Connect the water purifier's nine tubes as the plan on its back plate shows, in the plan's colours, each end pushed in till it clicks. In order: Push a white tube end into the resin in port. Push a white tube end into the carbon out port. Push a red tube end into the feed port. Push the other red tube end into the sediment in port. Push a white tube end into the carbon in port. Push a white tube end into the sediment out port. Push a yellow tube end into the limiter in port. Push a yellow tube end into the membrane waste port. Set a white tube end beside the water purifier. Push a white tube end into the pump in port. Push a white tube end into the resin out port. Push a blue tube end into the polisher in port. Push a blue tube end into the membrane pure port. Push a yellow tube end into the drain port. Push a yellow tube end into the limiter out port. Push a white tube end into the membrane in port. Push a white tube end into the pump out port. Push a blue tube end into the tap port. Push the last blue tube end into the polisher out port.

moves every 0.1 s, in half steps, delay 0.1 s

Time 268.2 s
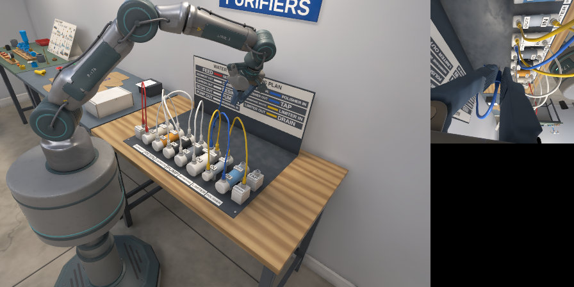C535 R529612474477591533413496450010e449533442

R568562403510512499500
R557572401511514502500
R548578403511514506500
R536584408510514507500
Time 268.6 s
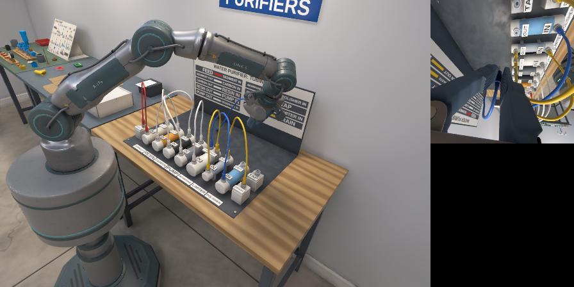C535 R539625456478588541410497457010e461547430

R527588417508514506500
R516582432506512505500
R508572451506508502500
R502558473502504501500
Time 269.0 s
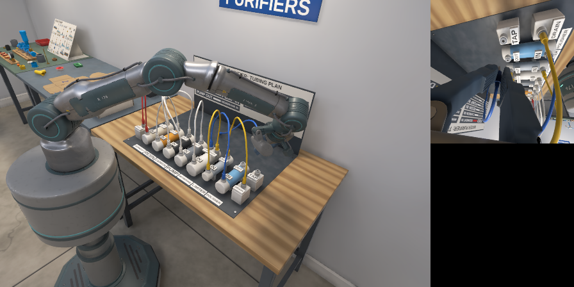C535 R544644440478585548407496464010e467561421

R499546487500504500500
R497532497500502500500
R496520499
R498508499
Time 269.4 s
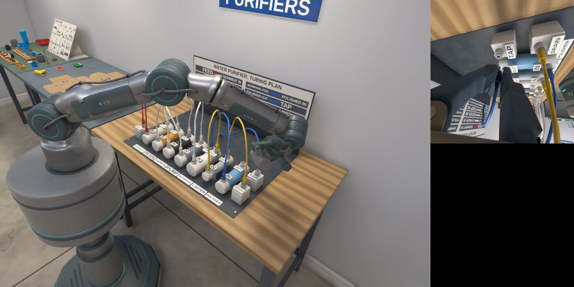C535 R544651439478584549406495466010e469565419

hold
R497498501
hold
hold
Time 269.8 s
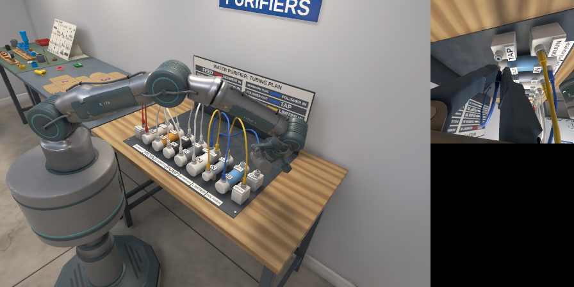C535 R545651439478585549406495466010e469566419

R496496500
hold
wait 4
R495496502
hold
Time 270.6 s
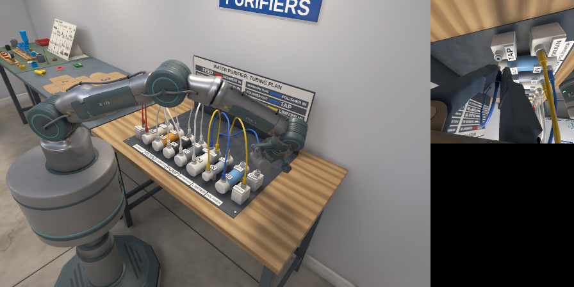C535 R544651439478585549406495466010e469565419

hold
hold
R499504504499500502500
R500512504497500503500
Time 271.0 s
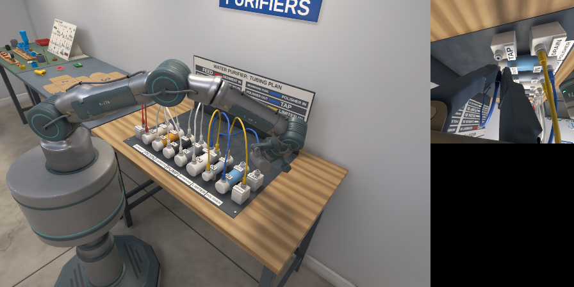C535 R544651439478585549406495466010e469566420

R502522505
R503528503497500503500
R501528503497500501500
R499526502
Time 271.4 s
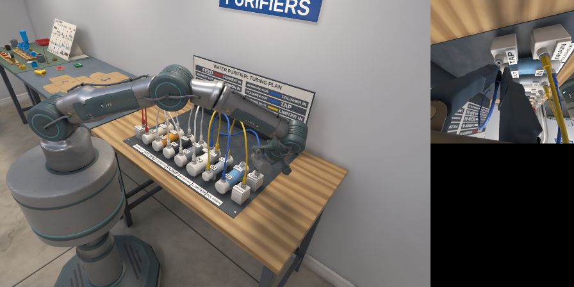C535 R545656440476585547406492466010e471571420

R497520501
R496524500
R497530501
R497536501
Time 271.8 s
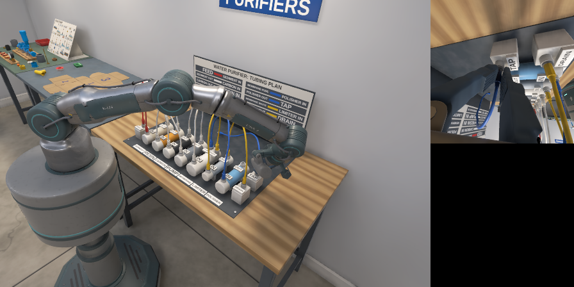C535 R546660440476585547406493465010e472574420

R497530501
R497526501
R497514501
R497502501
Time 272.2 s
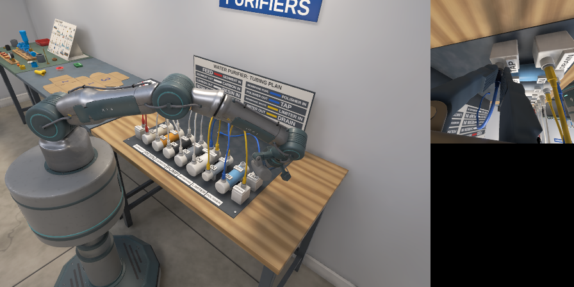C535 R546661440476584548407493465010e473576420

R496494500
R496490500
R496488500
hold
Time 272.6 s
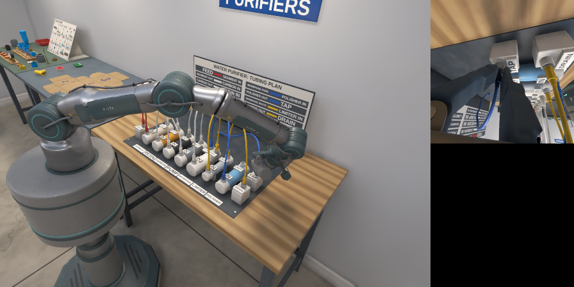C535 R546661440476585546406492466010e472573420

hold
R496488500500500500520
hold
hold
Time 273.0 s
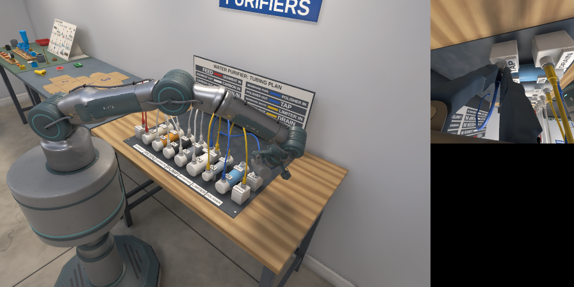C535 R546661440476586546406492466010e472572421

R497490501
hold
hold
hold
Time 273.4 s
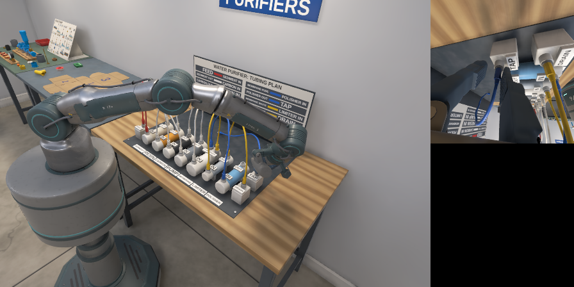C535 R545659440476585546406492466030e472572421

R496500499
R497494492
R496484483
R497472473
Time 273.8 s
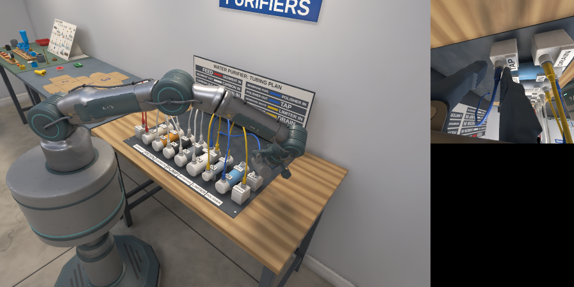C535 R546658438476585546406492466030e471572420

R502464467
R508446467497510501500
R516422474493524506500
R518402498489542513500
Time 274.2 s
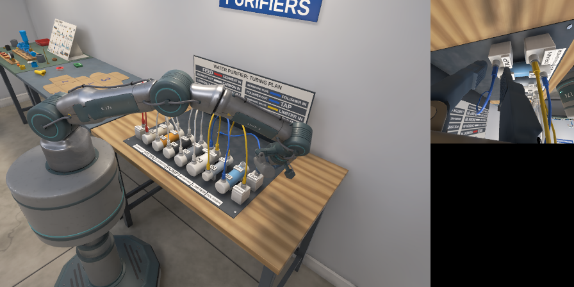C535 R547650432477586546405491470030e470570417

R515400527485560521500
R507408553486570526500
R501420568487572527500
R493436576491572530500
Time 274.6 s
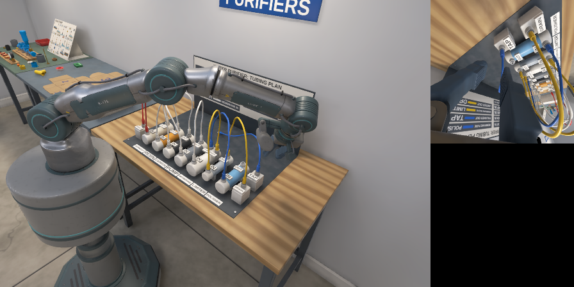C535 R550631439484587547404475513030e466558421

R487448584492570531500
R483460587494568534500
R479470591496566536500
R472484597498564537500
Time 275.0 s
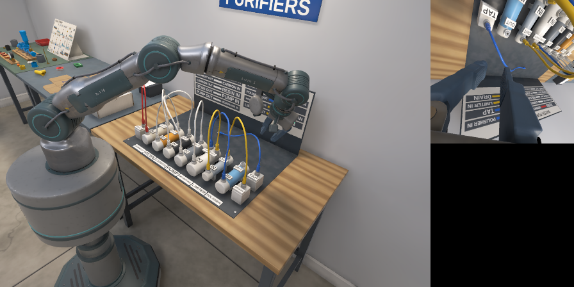C535 R548622456488587549430458558030e462549429

R467494601498562539500
R463506604496560541500
R460518604495558542500
R454526605496554543500
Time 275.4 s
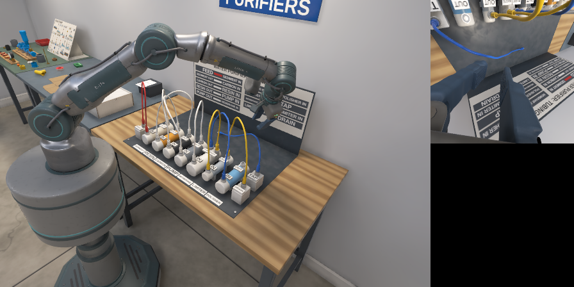C535 R542622477486584552475446580030e458544438

R450534604496552543500
R449542601495550543500
R447550599492550544500
R446556598490550545500
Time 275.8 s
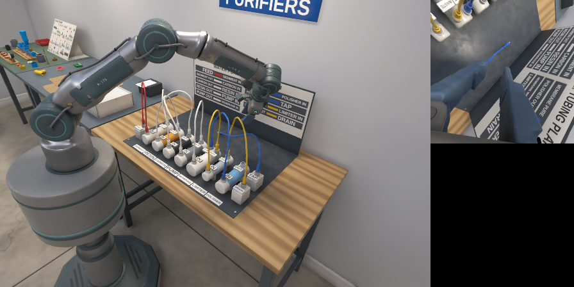C535 R533630498480581555523449583030e457544448

R449562596489550543500
R453570590490550541500
R455578583488548538500
R460584575488544535500
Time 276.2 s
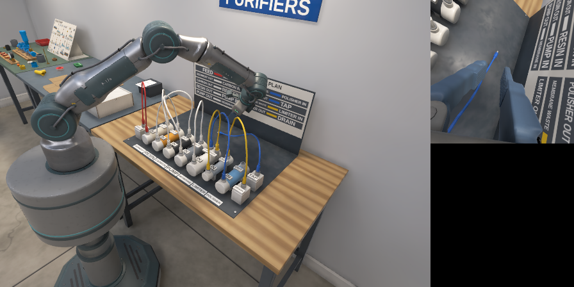C535 R522646520475578557568472568030e458549458

R466586563491536528500
R473580545494524519500
R480568528496514509500
R487550516
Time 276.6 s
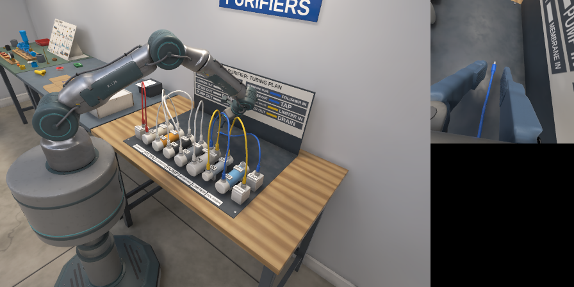C535 R517663530474577558583487555030e460558465

R492534506
R496520502
R498508501
R498502501500500500500
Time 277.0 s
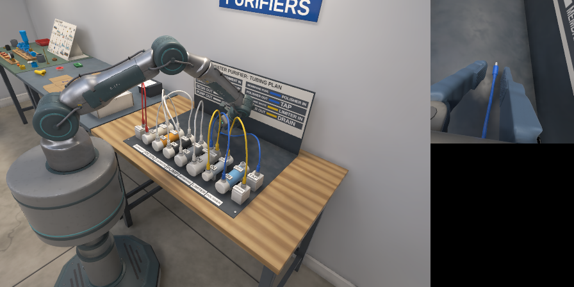C535 R516669531475577558583487554030e462561466

hold
hold
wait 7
R496498500500498500500
R495502503500496500494
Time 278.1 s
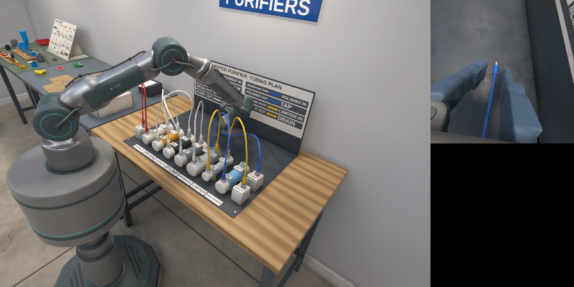C535 R516669531474577558583487555030e462561466

R489508510500490500500
R485516516500486500494
R485520515500486500500
R488524509500490500500
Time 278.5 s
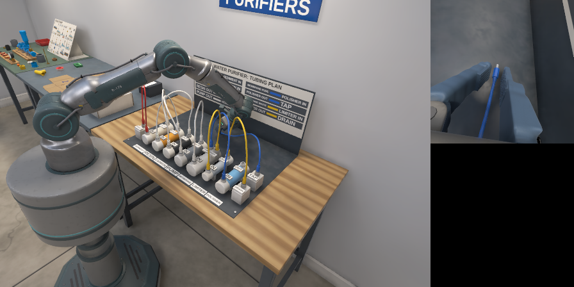C535 R514673534469577555578487561022e463565468

R494522502
R497520499
R498512501
R498506501
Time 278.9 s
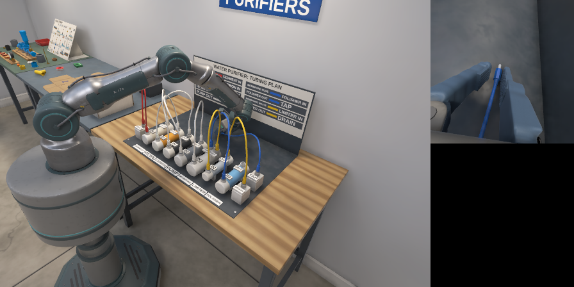C535 R513677534468577555577487563022e464569469

R498502501500500500477
hold
hold
hold
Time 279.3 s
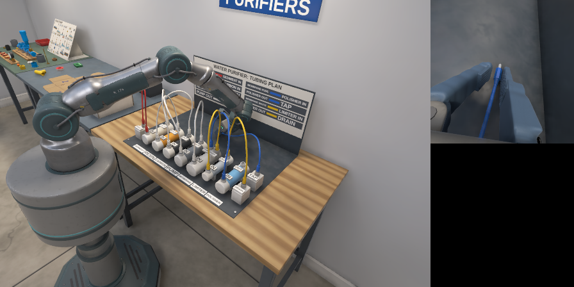C535 R513677534468577555577487563012e464569469

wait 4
R498500501
R498498501
R498488501
R497472499
